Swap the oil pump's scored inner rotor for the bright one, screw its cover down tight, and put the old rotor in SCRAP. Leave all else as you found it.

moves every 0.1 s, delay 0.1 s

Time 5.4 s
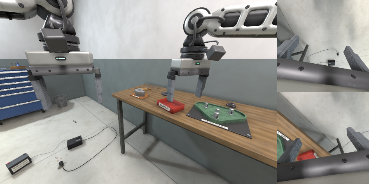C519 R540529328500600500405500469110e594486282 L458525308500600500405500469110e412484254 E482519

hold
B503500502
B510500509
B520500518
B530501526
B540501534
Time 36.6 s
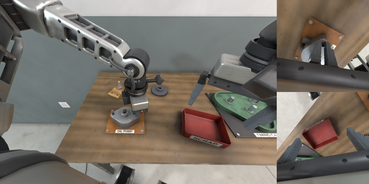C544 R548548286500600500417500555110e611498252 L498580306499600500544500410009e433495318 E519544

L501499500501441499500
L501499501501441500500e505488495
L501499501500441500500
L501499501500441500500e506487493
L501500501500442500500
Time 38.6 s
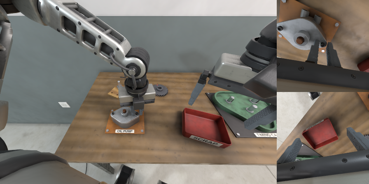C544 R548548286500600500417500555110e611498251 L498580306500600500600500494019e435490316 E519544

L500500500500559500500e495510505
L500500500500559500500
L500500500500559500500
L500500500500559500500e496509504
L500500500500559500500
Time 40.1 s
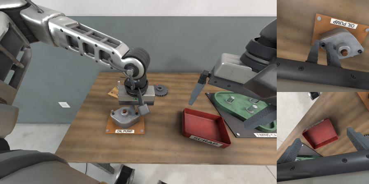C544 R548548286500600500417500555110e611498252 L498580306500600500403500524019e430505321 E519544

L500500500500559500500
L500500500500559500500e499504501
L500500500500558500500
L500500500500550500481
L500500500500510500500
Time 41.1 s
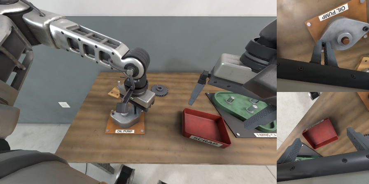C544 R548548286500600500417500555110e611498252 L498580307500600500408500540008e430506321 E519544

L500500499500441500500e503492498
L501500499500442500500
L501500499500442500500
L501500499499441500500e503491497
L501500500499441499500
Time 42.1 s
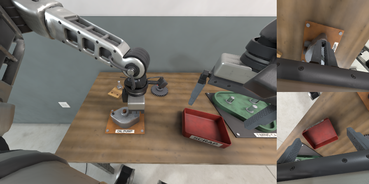C544 R548548286500600500417500555110e611498252 L498580306500600500523500403008e432497319 E519544

L501500500501441500500e504489496
L501500500501441500500
L501500501500442500500
L501500501500442499500e505488494
L501500501501441500500
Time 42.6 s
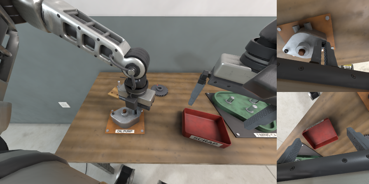C544 R548548286500600500417500555110e612498252 L498580306500600499597500477008e435491316 E519544

L501500501501441500500
L501500501500441500500
L501500501500441500500e507485492
L500500501500441500500
L500500501500445500500
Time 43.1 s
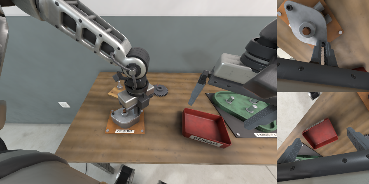C544 R548548286500600500417500555110e611498252 L498580306500600500564500577008e438484312 E519544

L500500501501466500500
L500500500501488500500
L500500500500498500500
hold
L500500500500504500511
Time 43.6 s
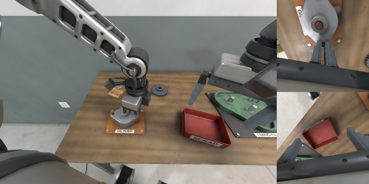C544 R548548286500600500417500555110e611498252 L498580306500600500538500593008e440482311 E519544

L500500500500525500500
L500500500500547500500
L500500500500557500500
L500500500500559500500e493512507
L500500500500559500500
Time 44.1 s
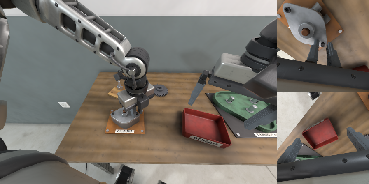C544 R548548286500600500417500555110e611498251 L498580306500600500593500537019e436488314 E519544

L500500500500559500500
L500500501500559500500
L500500500500559500500e496510505
L500501500500559500500
L500501500500558500500
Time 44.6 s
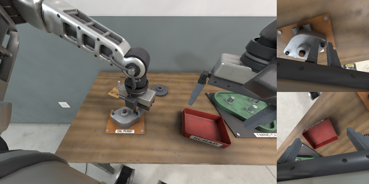C544 R548548286500600500417500555110e611498252 L498580306500600500574500433019e433495318 E519544

L500500500500558500500e496509503
L500500500500559500500
L500500500500559500500
L500500500500559500500e497507503
L500500500500559500500
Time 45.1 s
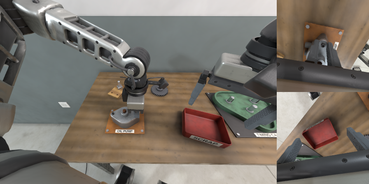C544 R548548286500600500417500555110e611498251 L498580307500600500473500404019e432500319 E519544

L500500499500559500500
L500500500500559500500e498507502
L500500500500559500500
L500500500500559500500
L500500500500559500500e498507502
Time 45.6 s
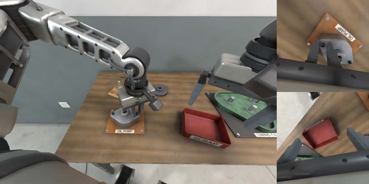C544 R548548286500600500417500555110e611498252 L498580306500600500402500481019e430504321 E519544

L500500500500559500500
L501500500500559500500e500504501
L500501500500559501500
L500500500500559500500
L500500500500559500500e499504501
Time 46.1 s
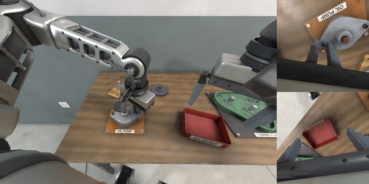C544 R548548286500600500417500555110e611498251 L498580306500600500440500580019e429508322 E519544

L499500500500550500481
L500500500500509500500
L500500500500466500500
L500500500500446500500e502492498
L500500500500441500500
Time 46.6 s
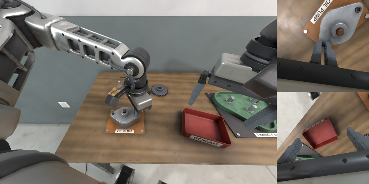C544 R548548286500600500417500555110e611498251 L498580306500600500436500577009e430507321 E519544

L500500500500441500500
L500500500500441500500
L500500500500441500500e503492498
L501500500500441500500
L501500500500441500500
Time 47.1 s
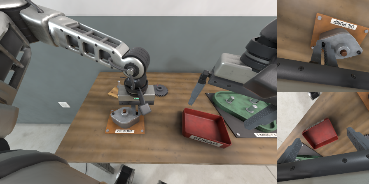C544 R548548286500600500417500555110e611498252 L498580307500600500403500476009e430503321 E519544

L501500500500441500500e502492498
L501500500500442499500
L501500500500442499500
L501500500500441500500e503491497
L501500500500441500500
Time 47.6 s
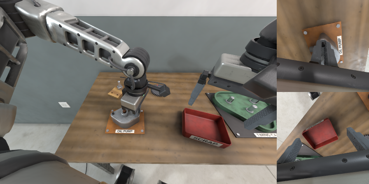C544 R548548286500600500417500555110e612498251 L498580306500600500478500403009e432499319 E519544

L501500500500441500500
L501500500500441499500e504489496
L501500500500441499500
L501500500500441500500
L501500500500441500500
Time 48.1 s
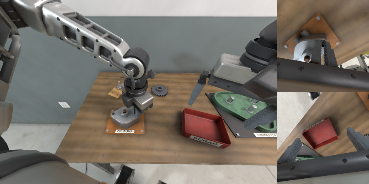C544 R548548286500600500417500555110e611498252 L498580306500600500577500437009e433494317 E519544

L501500501500441500500e506487494
L501500501500441500500
L501500501500441500500
L501500501500442500500
L501500501500442500500e509485492
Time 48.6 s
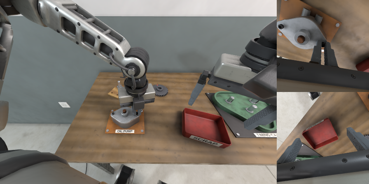C544 R548548286500600500417500555110e611498252 L498580306500600499591500541009e436488314 E519544

L500500501500441500500
L500500500501445500500
L500500500501466500500
L500500500500488500500
hold
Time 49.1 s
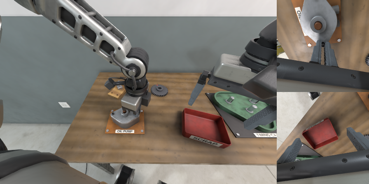C544 R548548286500600500417500555110e611498252 L498580306500600500539500592009e440482311 E519544

hold
L500500500500525500510
L500500500500549500500
L500500500500558500500
L500500500500558500500
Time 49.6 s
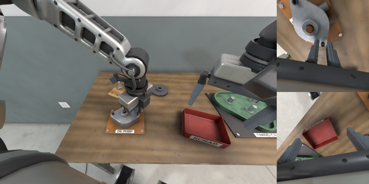C544 R548548286500600500417500555110e611498251 L498580306500600500583500556019e437487314 E519544

L500500500500559500500
L500501500500559500500e496511505
L500501500500559500500
L500500500501559500500
L500500501500559500500
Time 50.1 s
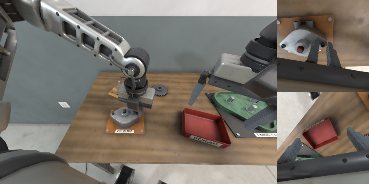C544 R548548286500600500417500555110e611498251 L498580306500600500587500450019e433494317 E519544

L500500500500558500500e497509504
L500500500500558500500
L500500500500559500500
L500500500500559500500e498507502
L500500500500559500500
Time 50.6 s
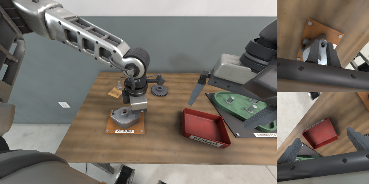C544 R548548286500600500417500555110e611498251 L498580306500600500495500400019e432499319 E519544

L500500500500559500500
L500500500500559500500
L500500500500559500500e499506502
L500500500500559500500
L500500500500559500500
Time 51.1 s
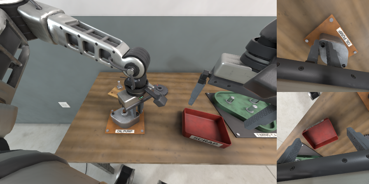C544 R548548286500600500417500555110e611498252 L498580306500600500408500461019e430503321 E519544

L500500500500558500500e498507502
L500500500500558500500
L500500500500559500500e499505501
L500501500500559500500
L501500500500559500500
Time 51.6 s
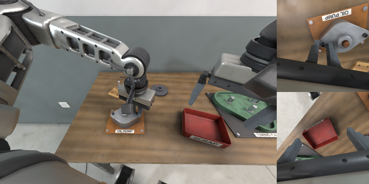C544 R548548286500600500417500555110e611498251 L498579306500600500423500564019e429507321 E519544

L500500500500559500500e500504501
L500500500500551500481
L500500500500510500500
L500500500500466500500
L500500500500445500500e502493498
